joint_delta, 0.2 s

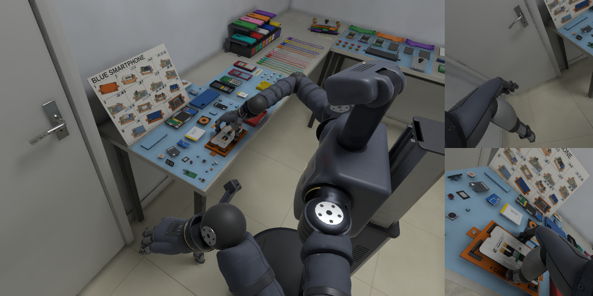R joints 75 58 -77 133 47 -92 81, 467 -210 32, 1 -1 -100, 98 -18 1, 70, tips 15 5 124, 24 90 125, 6 90 125, -10 43 56, -22 42 51. L joints 86 100 -48 127 96 -87 29, 365 405 219, 0 0 -100, -100 0 0, 96, tips 15 12 123, 21 -106 124, 4 -106 125, -13 -107 122, -28 -104 102. Torso joints 543. Base. Camera 203 635 800, 23 -68 -69, -93 -37 7

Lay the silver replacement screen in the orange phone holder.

R497500498500496502501485t500512500i500494500m500494500r500500500l500500500 B500500500
